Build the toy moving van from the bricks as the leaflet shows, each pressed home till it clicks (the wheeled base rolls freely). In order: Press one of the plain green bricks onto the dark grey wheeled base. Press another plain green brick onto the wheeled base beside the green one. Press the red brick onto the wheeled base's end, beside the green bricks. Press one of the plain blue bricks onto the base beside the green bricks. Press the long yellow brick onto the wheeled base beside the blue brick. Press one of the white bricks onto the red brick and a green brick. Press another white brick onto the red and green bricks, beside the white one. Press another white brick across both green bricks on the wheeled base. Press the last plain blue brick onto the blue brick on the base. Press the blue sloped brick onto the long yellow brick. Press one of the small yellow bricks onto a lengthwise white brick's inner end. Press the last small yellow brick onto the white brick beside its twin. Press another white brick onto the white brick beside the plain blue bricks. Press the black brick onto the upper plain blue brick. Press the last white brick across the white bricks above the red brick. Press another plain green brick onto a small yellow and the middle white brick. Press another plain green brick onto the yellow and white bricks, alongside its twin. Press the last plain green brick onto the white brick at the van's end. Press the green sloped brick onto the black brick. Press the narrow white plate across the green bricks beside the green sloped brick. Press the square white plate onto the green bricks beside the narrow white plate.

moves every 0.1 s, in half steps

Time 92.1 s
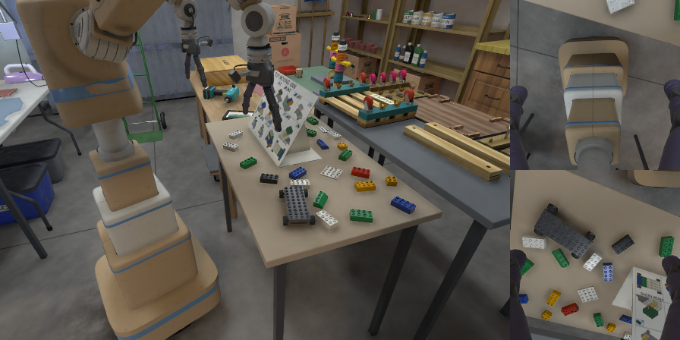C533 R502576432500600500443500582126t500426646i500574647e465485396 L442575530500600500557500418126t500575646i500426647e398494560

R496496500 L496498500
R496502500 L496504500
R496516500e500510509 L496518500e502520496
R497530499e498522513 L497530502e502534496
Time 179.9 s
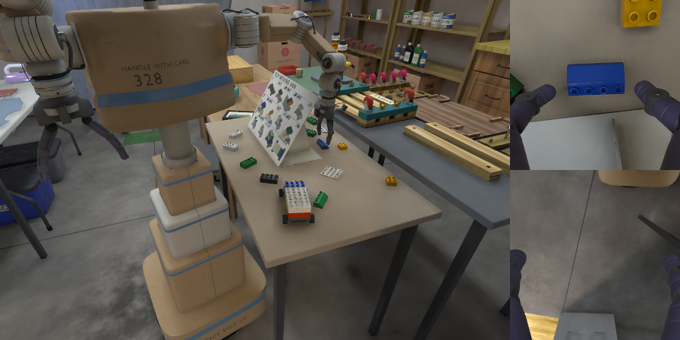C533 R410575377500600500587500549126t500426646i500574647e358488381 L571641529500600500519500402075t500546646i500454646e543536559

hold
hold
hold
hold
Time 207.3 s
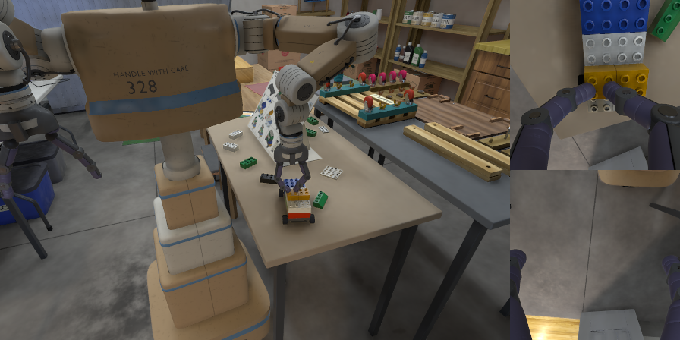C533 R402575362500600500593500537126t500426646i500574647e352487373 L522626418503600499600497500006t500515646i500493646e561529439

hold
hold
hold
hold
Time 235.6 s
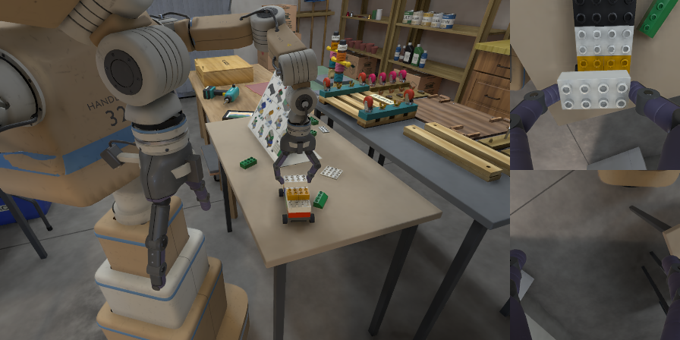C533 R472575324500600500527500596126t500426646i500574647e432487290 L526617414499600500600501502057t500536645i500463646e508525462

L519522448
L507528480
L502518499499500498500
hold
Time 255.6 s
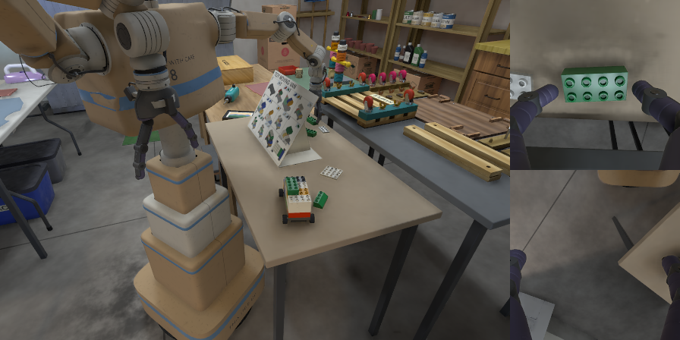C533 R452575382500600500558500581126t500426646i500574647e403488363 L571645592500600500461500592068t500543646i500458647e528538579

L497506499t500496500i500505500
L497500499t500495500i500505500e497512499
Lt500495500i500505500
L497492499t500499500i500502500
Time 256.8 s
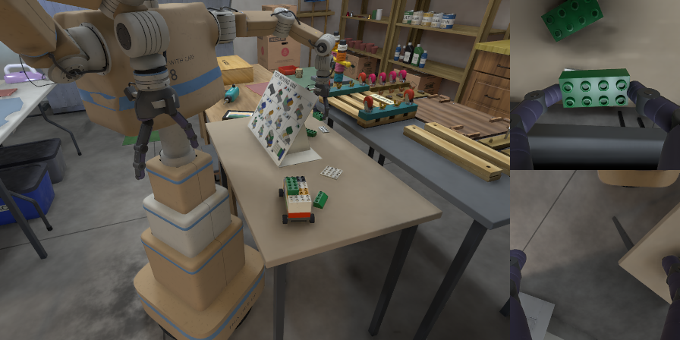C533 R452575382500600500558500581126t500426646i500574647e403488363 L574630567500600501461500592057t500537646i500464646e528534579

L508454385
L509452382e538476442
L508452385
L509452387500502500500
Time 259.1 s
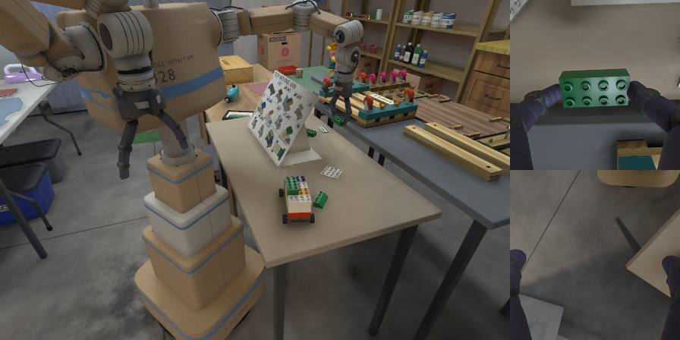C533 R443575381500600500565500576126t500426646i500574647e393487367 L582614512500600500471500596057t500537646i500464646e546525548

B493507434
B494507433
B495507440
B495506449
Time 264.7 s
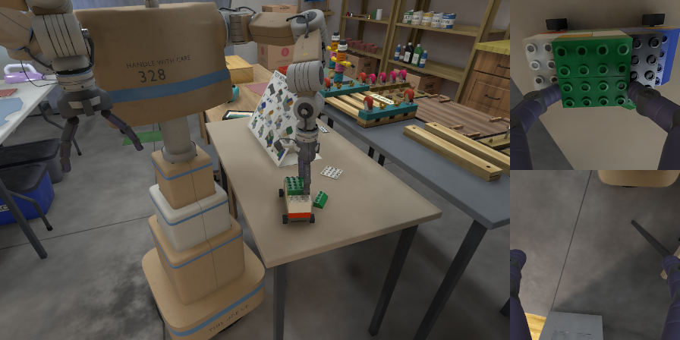C533 R416575385500600500583500556126t500426646i500574647e364487385 L532624422500600500500500600058t500537645i500463646e538529470

L498482504500504500500t500504500i500496500
L501466506500514500500t500508500i500493500
L517454522500534500500
L536454539500556500500t500504500i500496500e526454534
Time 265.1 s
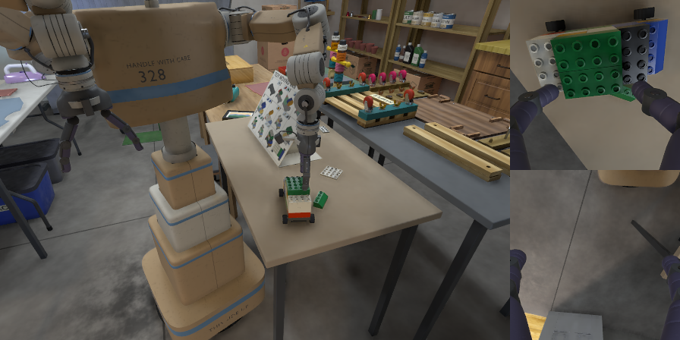C533 R416575385500600500583500556126t500426646i500574647e364487386 L533618424500600500513500599072t500545646i500456646e540525472

L555470561500568500500
L568488576500574500500
L573500580500576500500
L576504581500580500500e542502570
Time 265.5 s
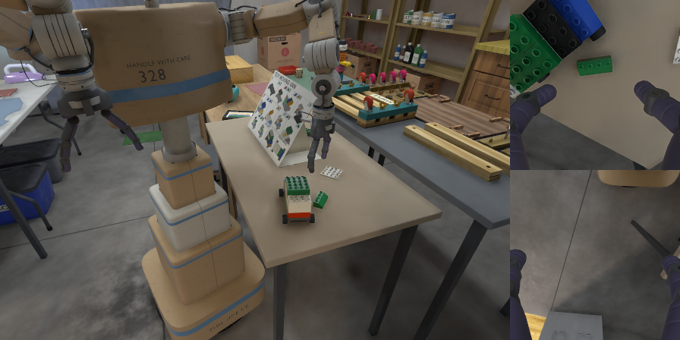C533 R416575386500600500583500556126t500426646i500574647e364487386 L547615438500600499562501579074t500546645i500455646e549518486

L572508579502582499500e538514571
L574512582502584499500e533520571
L572514579502582499500e526518566
L571512577502584499500e521516562
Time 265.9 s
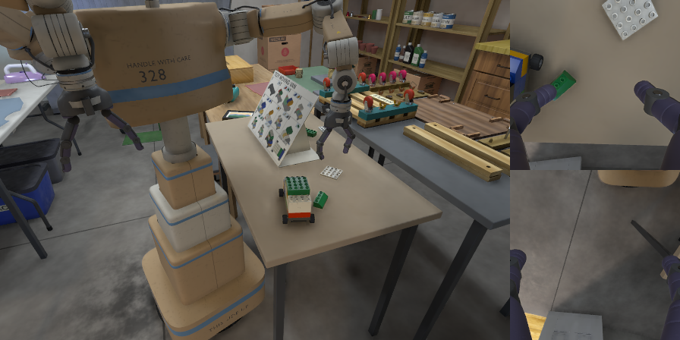C533 R416575386500600500583500556126t500426646i500574647e364488386 L563618455500600500596500529074t500546645i500455646e556521502

L570514580502584499500e517520559
L572512579499582498500e512516553
L572514579499578498500e510516550
L566514580501576497500e508520546
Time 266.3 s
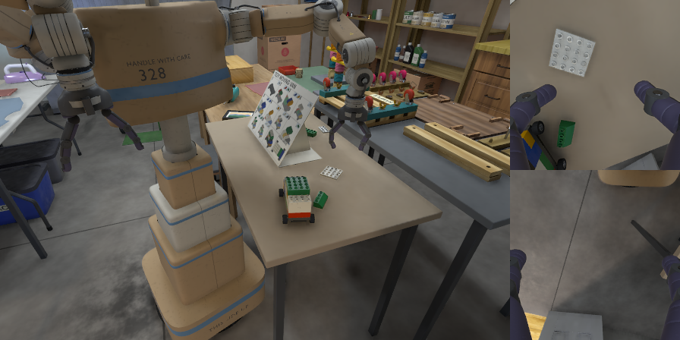C533 R416575386500600500583500556126t500426646i500574647e364487385 L577621470499600499597500476074t500546645i500455646e559525516

L542514587501570497500e503524558
L516512597502564499500e501520575
L489512610502542499500
L467512613499516498500
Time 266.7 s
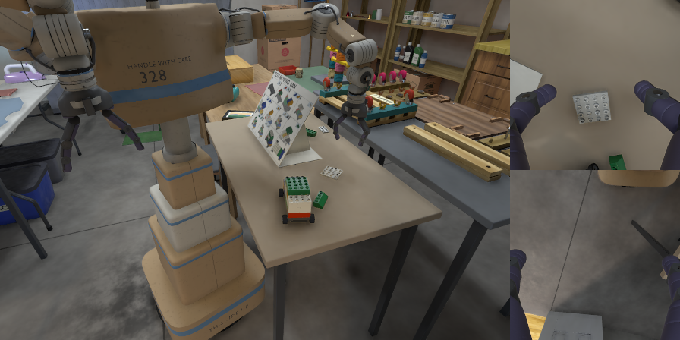C533 R416575386500600500583500556126t500426646i500574647e364488386 L584625493500600500573500432074t500546645i500455646e559529533

L458512613499504498500
L457514611
L457516611
L458516613e448514596
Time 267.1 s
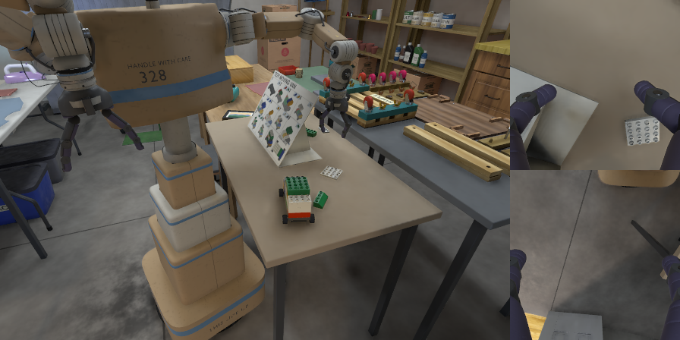C533 R416575386500600500583500556126t500426646i500574647e364488386 L576629517501600500572499431074t500546645i500455646e551534558

L459514610e443512583
L458514613e435508580
L457514614e429508574
L458514613e427502566
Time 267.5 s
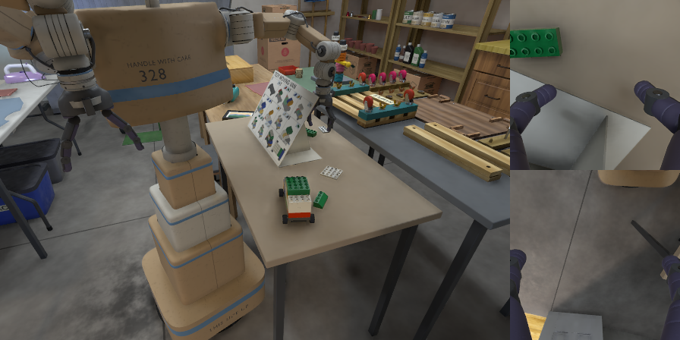C533 R416575386500600500583500556126t500426646i500574647e364488385 L567632542501600500572499431074t500546645i500455646e536536577

L465524596e440502548
L472532573e464508525
L483534544
L493528516
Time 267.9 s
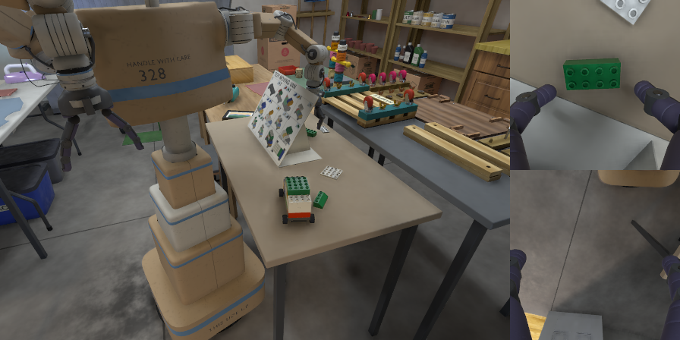C533 R416575386500600500583500556126t500426646i500574647e364487385 L562639558500600500572499431074t500546645i500455646e526537584

L496516505
hold
hold
hold
hold
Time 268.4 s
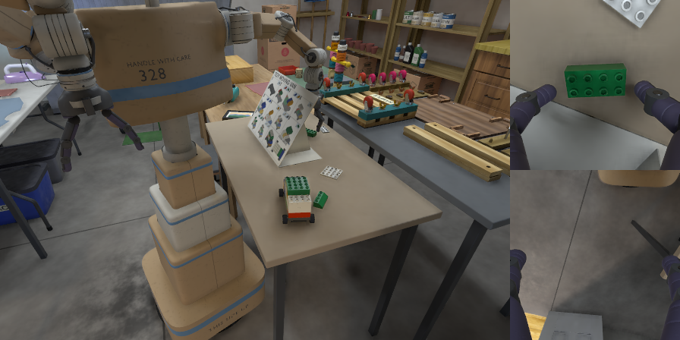C533 R416575386500600500583500556126t500426646i500574647e364487385 L561642558500600500572500431074t500546645i500455646e527537583

hold
L499498498
hold
hold
hold
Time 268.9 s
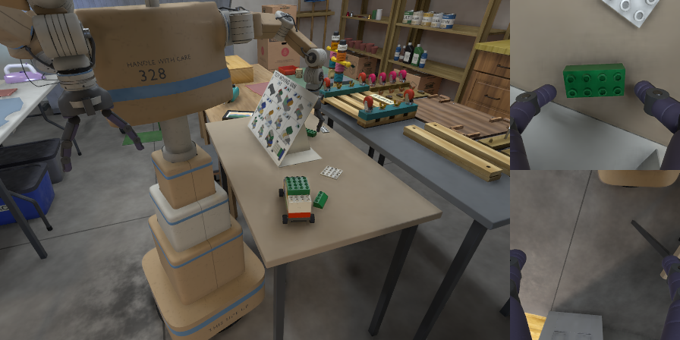C533 R416575386500600500583500556126t500426646i500574647e364487385 L562642558500600500572500431074t500546645i500455646e527537583

L497510499
L497522499t500494500i500505500
L498522501
L497516502i500505500
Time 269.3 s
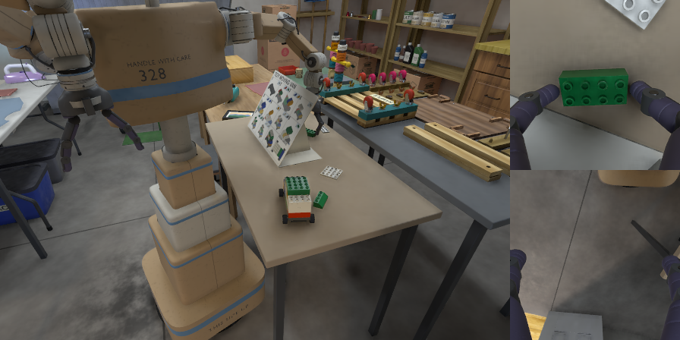C533 R416575386500600500583500556126t500426646i500574647e364487385 L562646558500600500572500431066t500541646i500458646e529539582

L496508500500500500500t500495500i500505500
Lt500495500i500505500
Li500505500
L498494501t500495500i500509499
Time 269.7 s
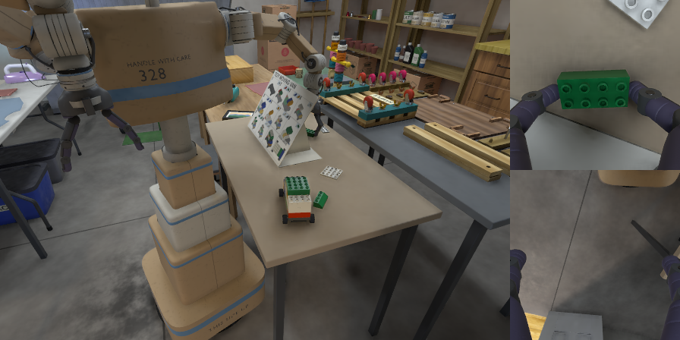C533 R416575386500600500583500556126t500426646i500574647e364487385 L561647558500600500572500431061t500538646i500461647e529539581

L499480498t500483497i500527494
L501466490t500472492i500542486e494494506
L506460467500498500500t500468490i500545483e507494496
L516460438500496500500t500467489i500545482e528496480
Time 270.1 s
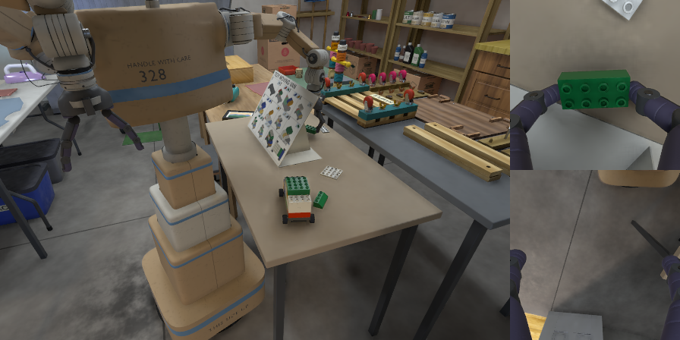C533 R416575386500600500583500556126t500426646i500574647e364488385 L562642555500600500573500431057t500537646i500463646e529538582

L525464410500494500500e555498455
L531472393501492502500
L533474387501490502500t500468490i500546482
L530474387500488500500
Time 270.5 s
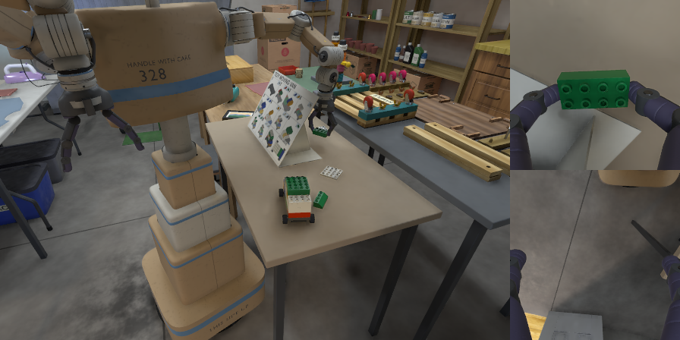C533 R416575386500600500583500556126t500426646i500574647e364488385 L570635530500600501577500436057t500536645i500463646e543536569

L530474387499486498500
L531474384497484499500
L530474387498484501500
L532474386500482500500
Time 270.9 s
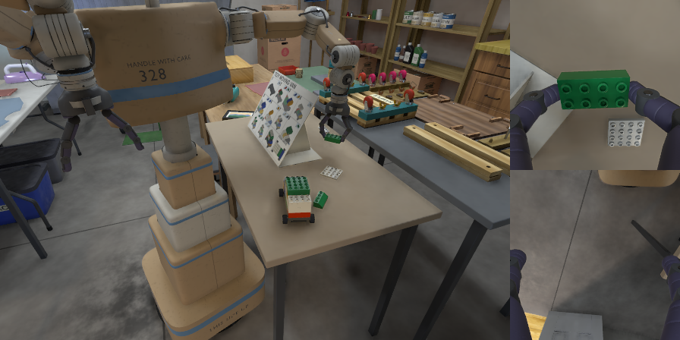C533 R416575386500600500583500556126t500426646i500574647e364487385 L577630505500600500584500446057t500536645i500463646e555532549

L530474387500480500500
L529474385499480498500
L527474388499480498500
L515474388499480498500
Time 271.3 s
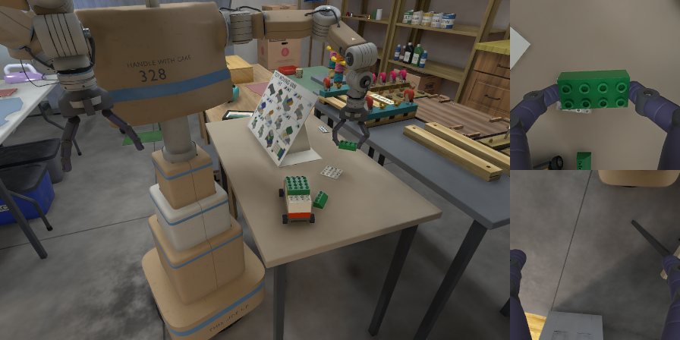C533 R416575386500600500583500556126t500426646i500574647e364487385 L584625480500600500591500460056t500536645i500463646e560530525

L483472393499480498500
L447472402500480500500
L428474410500480500500
L420474412499480498500
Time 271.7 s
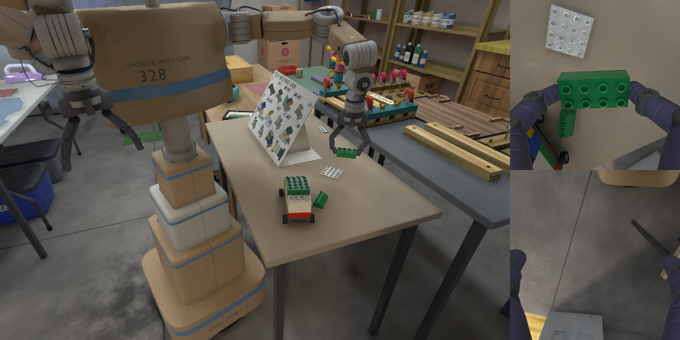C533 R416575386500600500583500556126t500426646i500574647e364487385 L573620459500600500597500474056t500536645i500463646e558529507

L419476415499480498500e479482427
L419474413498482501500e471476416
Re503502498 L419474413498482501500e462480413
L419476413498484501500e453480414
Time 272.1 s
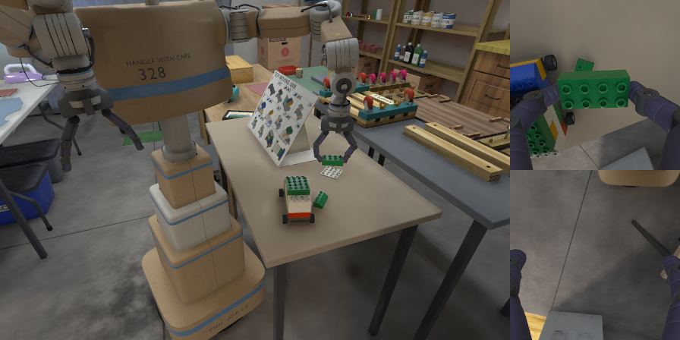C533 R416576386500600500583500556126t500426646i500574647e364487385 L556616440501600500599499487056t500536645i500463646e553525491

L418480416500486500500e446486413
L418476411500486500500
L419482413500488500500
L420488416498490501500
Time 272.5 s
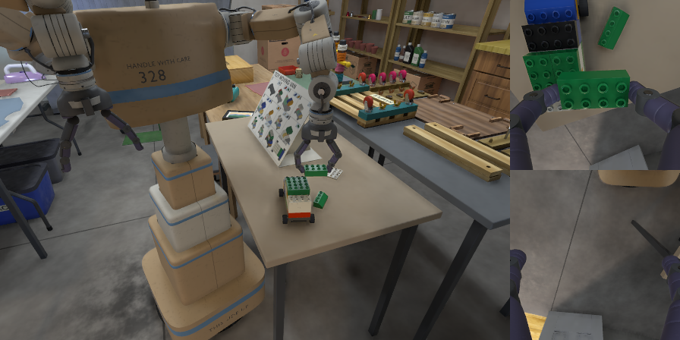C533 R416575386500600500583500556126t500426646i500574647e364488386 L538612420501600500600499497056t500536645i500463646e540523473

L428500426498492501500
L444512442
L467520466498498501500
L487526489
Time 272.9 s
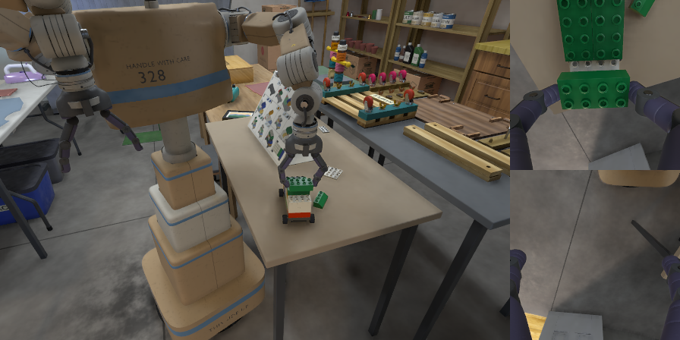C533 R416575385500600500583500556126t500426646i500574647e364488386 L528615409500600500600500500056t500536645i500463646e525527460

L498516501
hold
hold
hold
L500498504
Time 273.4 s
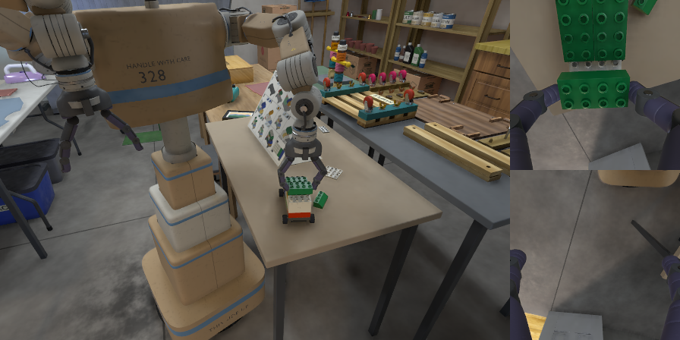C533 R416575385500600500583500556126t500426646i500574647e364488386 L528617408500600500600500500056t500536645i500463646e524529460

L500500504
L500512509
L501524511501500497500
L502526512
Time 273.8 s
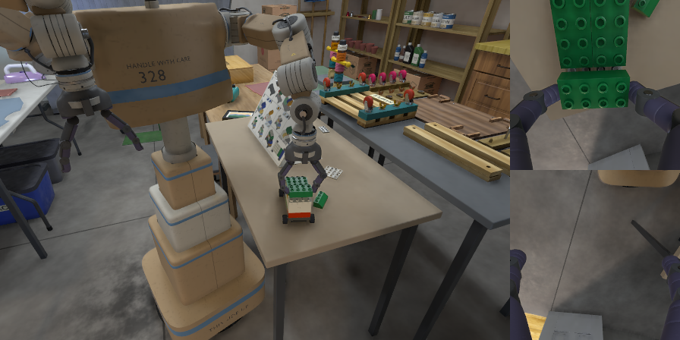C533 R416575385500600500583500556126t500426646i500574647e364488386 L528621409501600500600499500056t500536645i500463646e525531460

L503520510
L501514506
L500508504
L496504505
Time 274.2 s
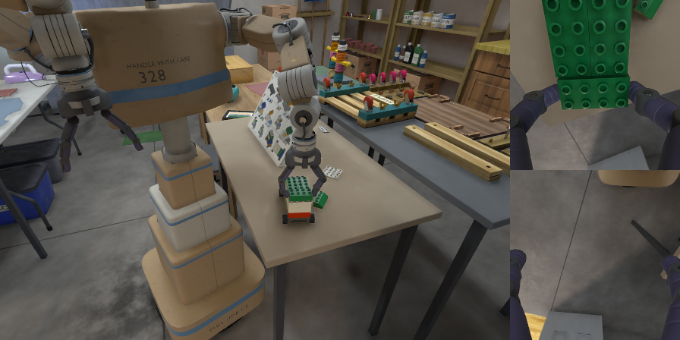C533 R416575385500600500583500556126t500426646i500574647e364488386 L529624410501600500600499500056t500536645i500463646e525533460

L494500506
hold
L500502504
L500512504
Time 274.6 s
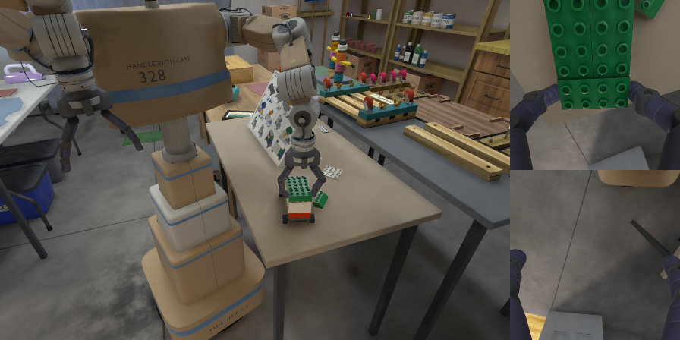C533 R416575385500600500583500556126t500426646i500574647e364488386 L528624410501600500600499500056t500536645i500463646e525533460

L500520504
L499524507
L499526507
L499514507
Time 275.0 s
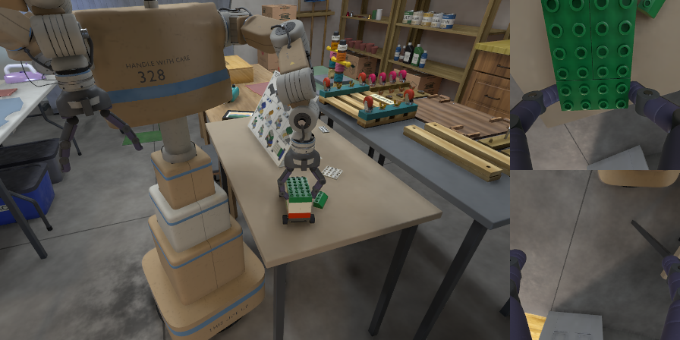C533 R416575386500600500583500556126t500426646i500574647e364488385 L528625409501600500600499500056t500536645i500463645e524534460

L499504507
L499504507
hold
L499504507
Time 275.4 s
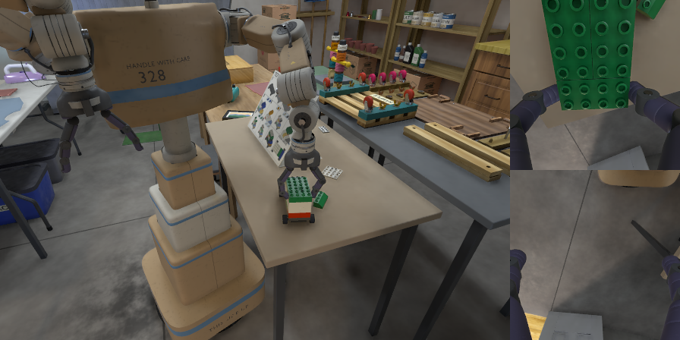C533 R416575385500600500583500556126t500426646i500574647e364488386 L528625410501600500600499500056t500536645i500463646e524534460

hold
hold
L500502504t500476494i500536490
L500498504t500492499i500513499
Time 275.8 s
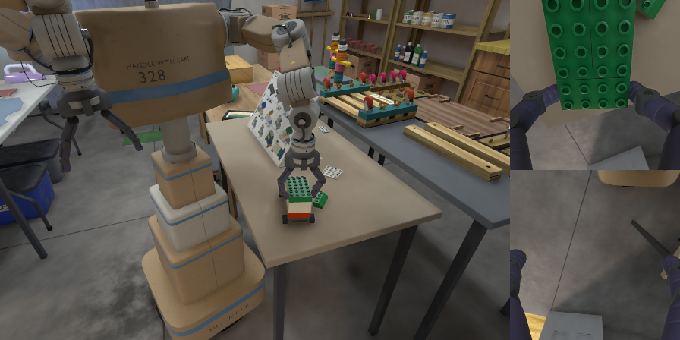C533 R416575385500600500583500556126t500426646i500574647e364488386 L528625410501600500600499500057t500536645i500463646e524534460

Lt500501500i500499500
L498496505t500503500i500497500
L499482507500504500500t500505500i500496500
L501468506500510500500t500508500i500493500
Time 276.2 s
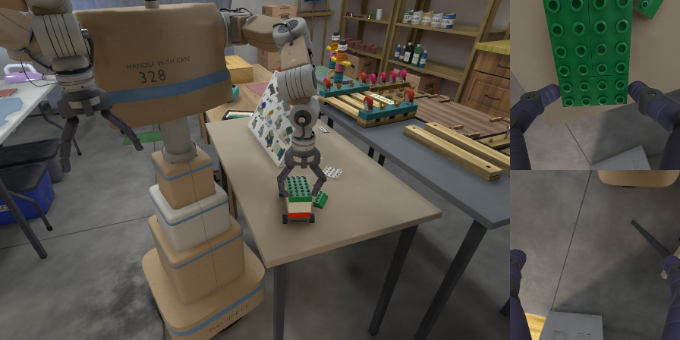C533 R416575385500600500583500556126t500426646i500574647e364488386 L528623410501600500600499498065t500540645i500459646e525533460

L511454515500530500500
L521450525500552500500i500497500
L534464540501566502500t500501500
L546484552501572502500t500500501
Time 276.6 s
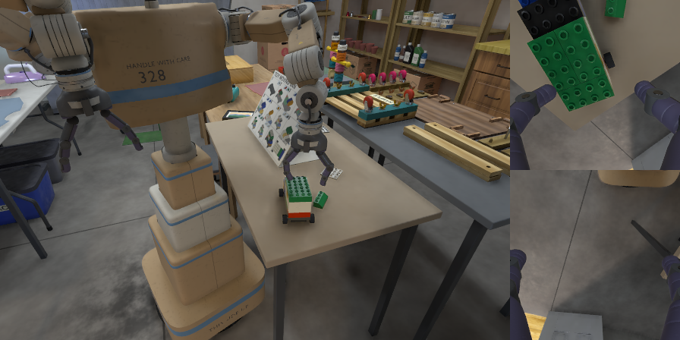C533 R416575385500600500583500556126t500426646i500574647e364488386 L534615416501600500591499459075t500546645i500455646e531525465

L552494560501578502500e545468543
L552498560500580500500e536472539
L551500558500582500500e537490541
L546510552500582500500e532504537
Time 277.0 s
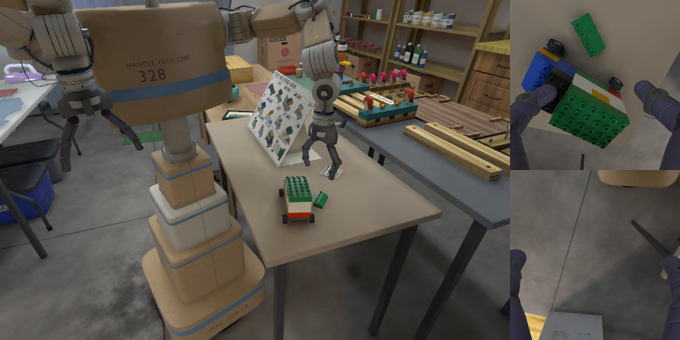C533 R416575386500600500583500556126t500426646i500574647e364487385 L544615426500600500559500419074t500546646i500455646e541519475

L536532544500584500500e524522526
L522552527500582500500e512546509
L510566513500580500500e502554495
L501572506500578500500e494558485
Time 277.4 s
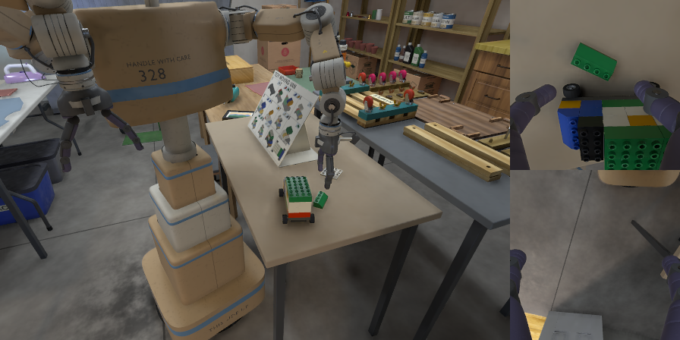C533 R416575386500600500583500556126t500426646i500574647e364487385 L550627432500600500494500400074t500546646i500455646e545526479

L498570501499572498500e489556481
L498564501499564498500e487554485
L499550503499546498500e489548488
L499532503500526500500e488534491
